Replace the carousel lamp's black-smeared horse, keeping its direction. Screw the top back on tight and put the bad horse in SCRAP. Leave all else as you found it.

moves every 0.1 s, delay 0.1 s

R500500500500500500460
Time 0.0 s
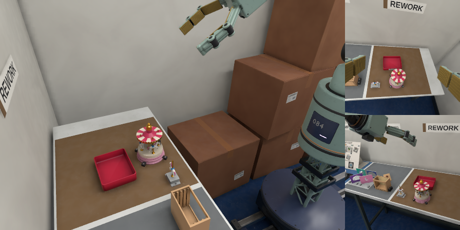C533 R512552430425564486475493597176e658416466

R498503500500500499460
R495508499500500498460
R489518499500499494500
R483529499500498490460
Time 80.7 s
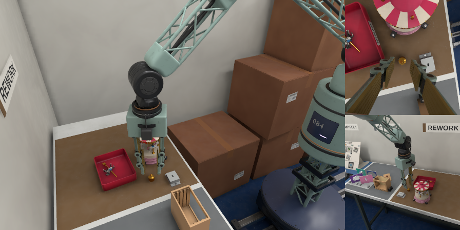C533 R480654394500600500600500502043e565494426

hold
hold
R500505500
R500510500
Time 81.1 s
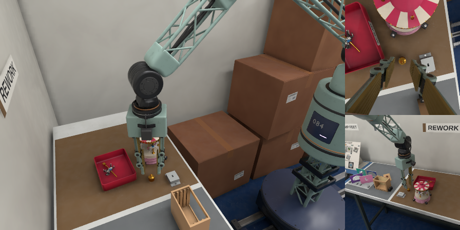C533 R479654394500600500600500502043e565494426

R500517500
R500521500
R499519500
R500513500
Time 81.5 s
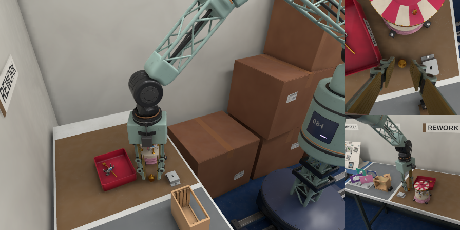C533 R479662394500600500600500502043e562498425

hold
R500501500
hold
R500500500500500500468
hold
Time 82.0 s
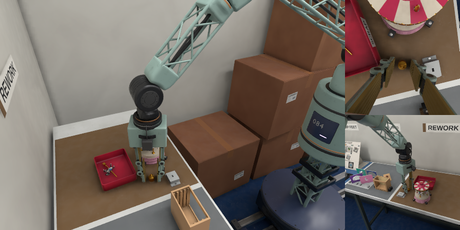C533 R479664394500600500600500502043e561501425

hold
hold
hold
hold
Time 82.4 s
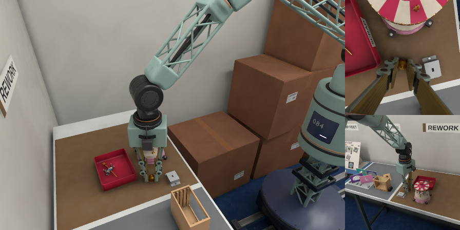C533 R480664394500600500600500502022e562500425

hold
hold
hold
hold
R500493500
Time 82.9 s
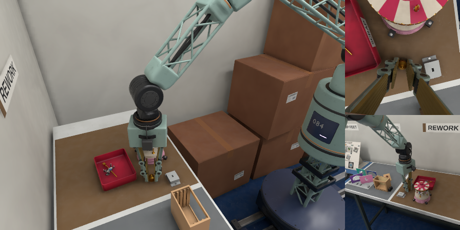C533 R480664394500600500600500502021e562500425

R500483500500499500500
R500469501500491500500
R499460503500482500500
R499455507500473499500
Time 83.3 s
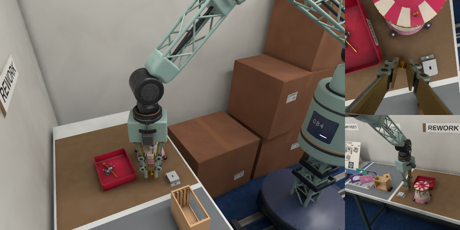C533 R479657394499600500600501508021e564496426

R499458511501467499500
R498464516501464499500
R498469521500464499500
R497475525500465499500
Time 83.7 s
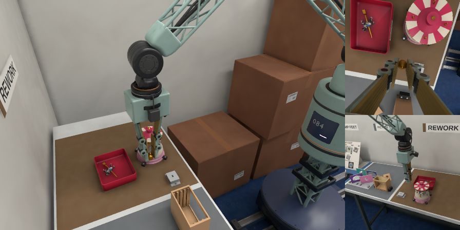C533 R479638399499600500585501553021e569484431

R497478527500466499500
R497482530501466499500
R496485533501466500500
R496486536501467500500
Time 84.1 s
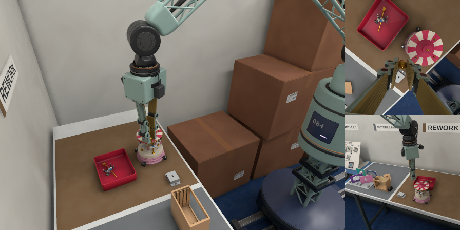C533 R478628410500600499546501589021e571478439

R496489537500469500500
R496498529500477499500
R497506519501485499500
R499509509502492500500
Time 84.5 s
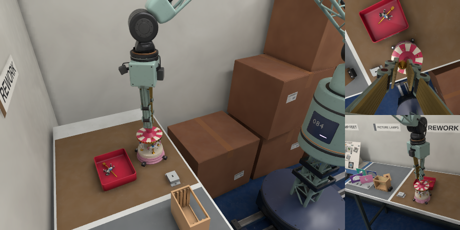C533 R476624425500600498503502600021e572474448

R500505502
hold
hold
R500500500
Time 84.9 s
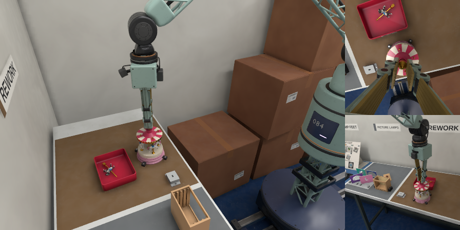C533 R475627428500600500496500600021e571476449

hold
hold
R500501500
R500502500
R500504500
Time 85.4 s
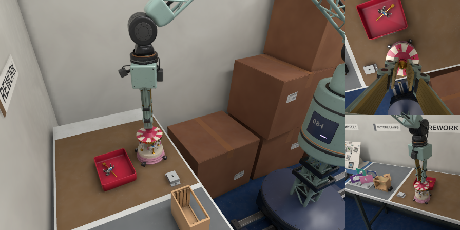C533 R475627428500600500496500600021e570476449

R501504500500503500500
R501503500500517500500
R500501500499532499500
R500501500500538499500
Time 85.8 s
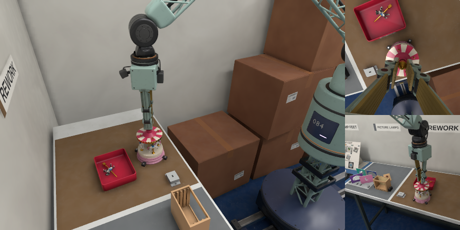C533 R475628428499600500507500600021e570476449

R500501500500539500500
R500501500500539501500
R500501500500540500500
R500501500500540500500
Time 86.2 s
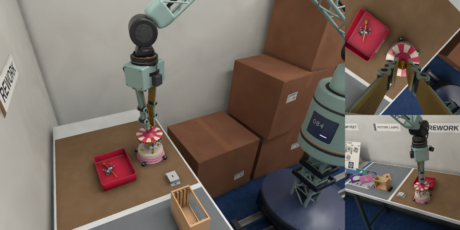C533 R475628428500600500562500578021e570476449

R500501500500539500500
R500501499500539500500
R500501499500539500500
R499501499500539500500
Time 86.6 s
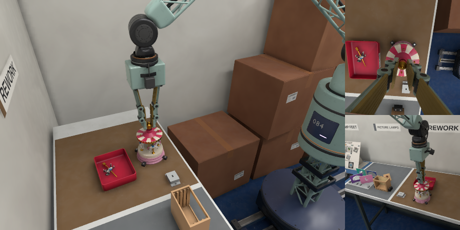C533 R476628428500600500596500529021e570476449

R499501500500539500500
R499501500500539500500
R499501499500539500500
R499501499500539500500
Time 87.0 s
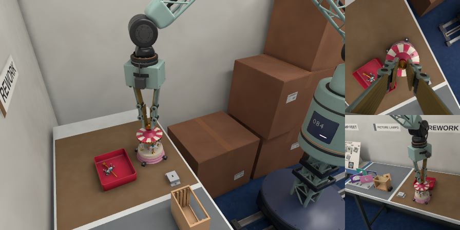C533 R476628428500600501595500469021e570476448

R499501499500539500500
R499501500500539500500
R499501500500540501500
R499501500500540501500
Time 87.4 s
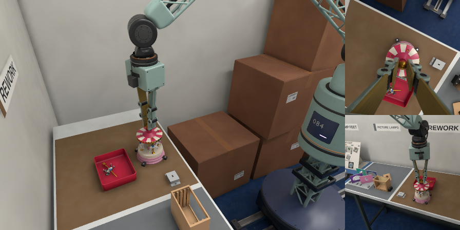C533 R476628428501600501561500421021e570477448

R499501500500539500500
R498501500500539500500
R499501500500539500500
R499501500500539501500
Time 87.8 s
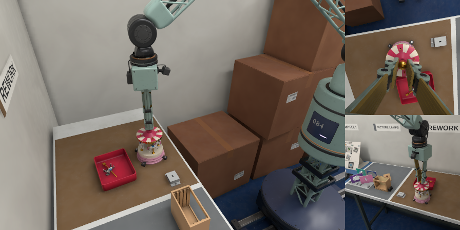C533 R476628427501600500505500400021e570477448

R499501500500539500500
R499501500500539500500
R499501501501539500500
R499501501501539500500
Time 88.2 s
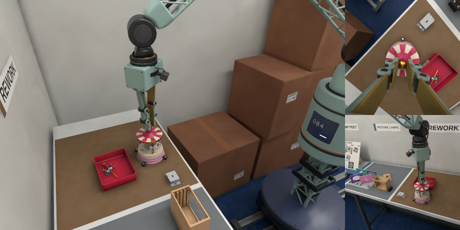C533 R476628427501600500447500415021e570477449

R499501501500539500500
R499501501500540500500
R499501501501539500500
R499501501501539500500
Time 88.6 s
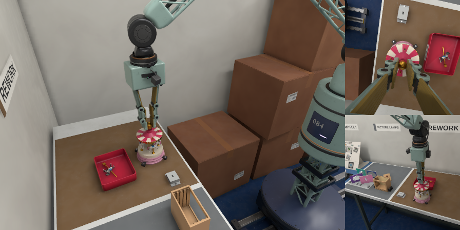C533 R476628427501600500405501468021e570477449

R499501501501539500500
R499501501500539500500
R500501501500540500500
R500501501501540500500
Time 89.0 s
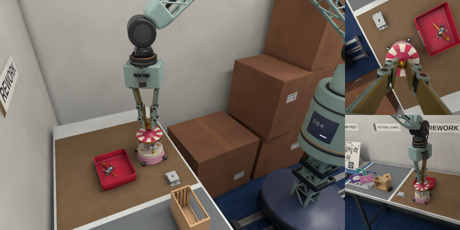C533 R476629427501600499402501519020e570477449

R500501501501539500500
R500501501500538500500
R500501501500539500500
R500501500501537500500
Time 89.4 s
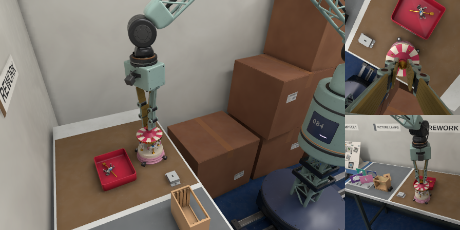C533 R476629427501600499431501572020e570477449

R500501500501524500500
R500501500500509500500
hold
hold
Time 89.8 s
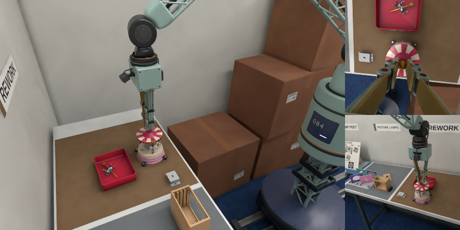C533 R476629427501600499461501592020e570477449

R500501500500499501511
hold
R500501500500500500500
hold
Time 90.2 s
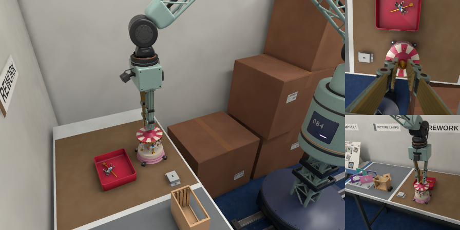C533 R476629428500600499461500592028e570476449

hold
hold
R500500500500492500500
R500500500500476500500
R500500500500465500500
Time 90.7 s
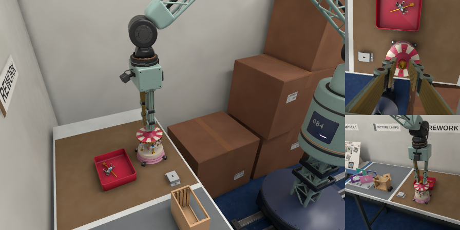C533 R476629427500600500452501588032e570477449

R500500500500461500500
R500500500500461500500
R500500500500461500500
R500500500500460500500
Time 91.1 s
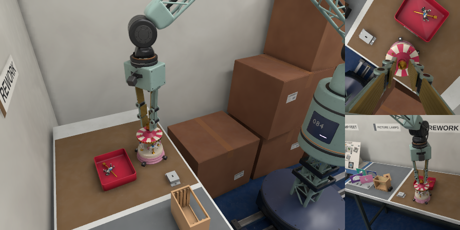C533 R476629428500600500411500546032e570477449

R500500500500461500500
R500500500500461500500
R500500500500461500500
R500499500500461500500
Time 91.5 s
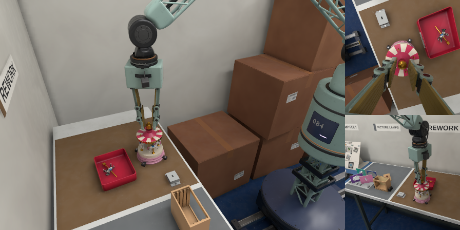C533 R476629428500600500400500495032e570477449

R500500500500461500500
R500500500500461500500
R500500500500461500500
R500500500500461500500
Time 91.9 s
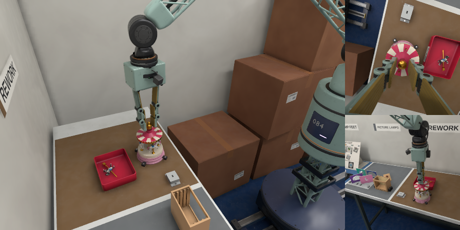C533 R475629428500600500421500439032e570477449

R500500500500461500500
R500500500500461500500
R500500500500461500500
R500500500500461500500
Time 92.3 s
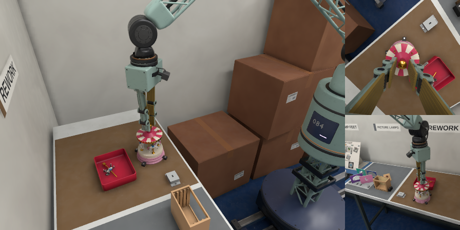C533 R476629427500600500477500403032e570477448

R500500500500461500500
R500500500500461500500
R500500500500461500500
R500500500500461500500
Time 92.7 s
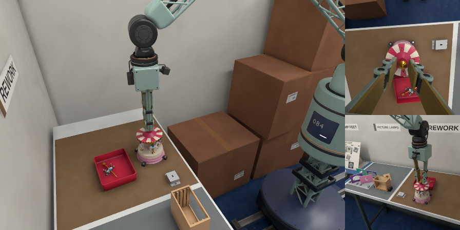C533 R476629427500600500529500404032e570476448

R500500500500461500500
R500500500500461500500
R500500500500460500500
R500500500500460500500
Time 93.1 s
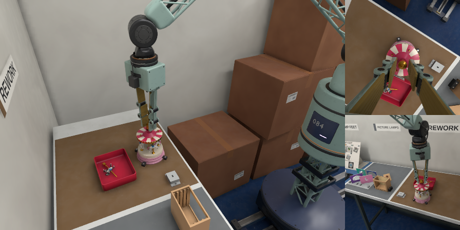C533 R475629427500600500583500444032e570476449

R500500500500461500500
R500500500500461500500
R500500500500461501500
R500500500500461501500
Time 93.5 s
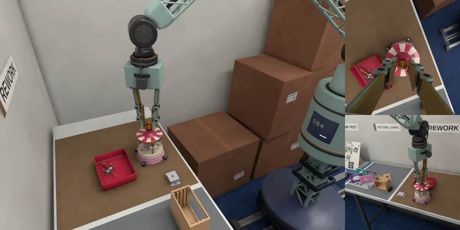C533 R476629427500600500600500494032e570476449

R500500500500461500500
R500500500500461500500
R500500500500461500500
R500499500500461500500
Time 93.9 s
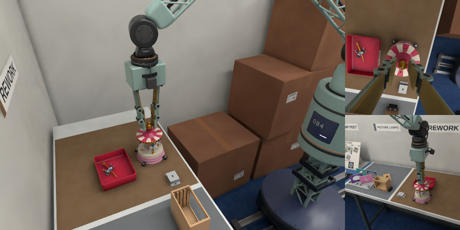C533 R476629427499600500581501558032e570476449

R499500500500461500500
R500500500500461500500
R500500500500461500500
R500500500500461500500
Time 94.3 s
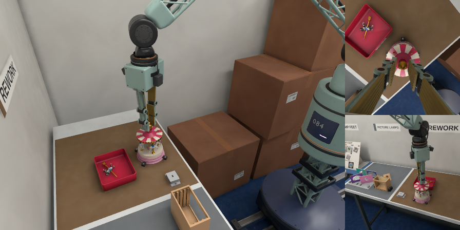C533 R475629427500600500541501591032e570476449

R500500500500468500479
R500500500500483500500
hold
R500500500500500500500
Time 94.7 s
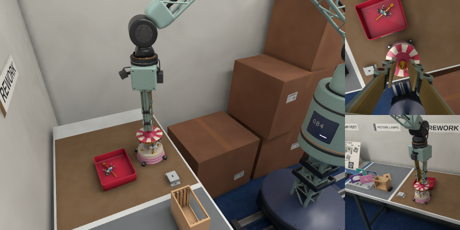C533 R475628427500600499496501600031e570476449

hold
hold
hold
hold
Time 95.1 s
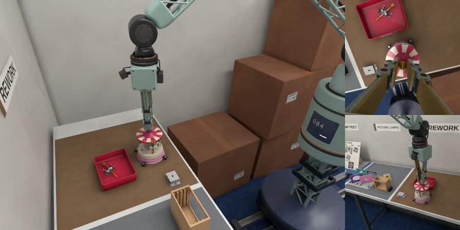C533 R475629428500600499496501600022e570476449

R500500500500517500500
R500500500500534500500
R500500500500539500500
R500500500500539500500
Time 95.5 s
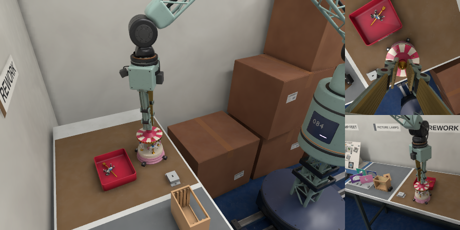C533 R475629428500600499529501596021e570476449

R500500500500539500500
R500500500500539500500
R500500499500539500500
R500500499500539500500
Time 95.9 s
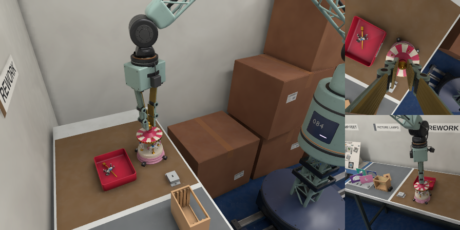C533 R475629428499600500573501568021e570476449

R500500499500539500500
R500500499500539500500
R499500499500539500500
R499500499500539500500
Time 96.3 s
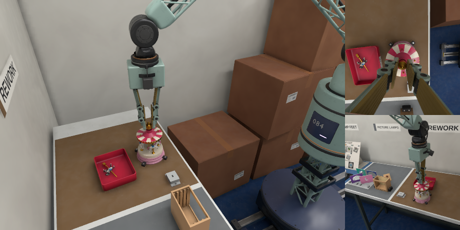C533 R476629428499600500599501514021e570476449

R499500499500539500500
R499500499500539500500
R499500499500539500500
R499500499499540500500
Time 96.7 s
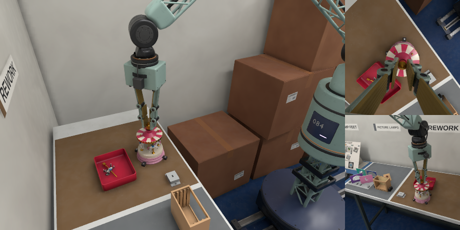C533 R476629428500600501590501456021e570476448

R499500500499540500500
R498500500500539500500
R498500500500539500500
R498500499500539501500
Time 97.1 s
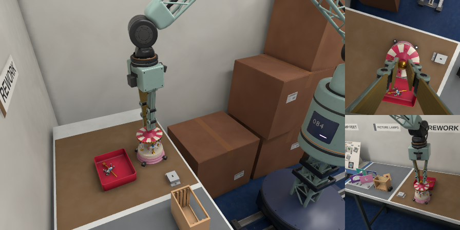C533 R476629428501600501548501412021e570477448

R498500500500539501500
R498500500500539501500
R498500500500539501500
R498500500500539501500
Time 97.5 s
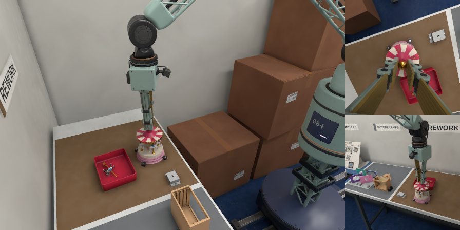C533 R476629427501600501490501401021e570477448

R498500500500539501500
R498500501500539501500
R499500501500540500500
R499500501500540500500
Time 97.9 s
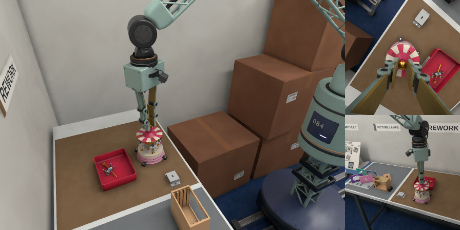C533 R476629427501600500429501429021e570477449

R499500501501539501500
R499500501501539500500
R499500501500539500500
R499500501500539500500
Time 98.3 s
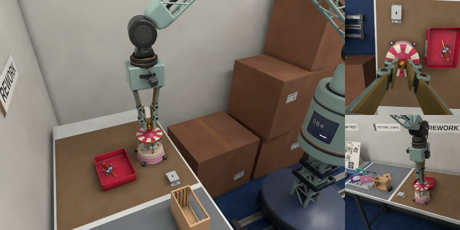C533 R476629427501600500402501482021e570477449

R499500501500539500500
R499500501500539500500
R500500501500539500500
R500500501500539500500
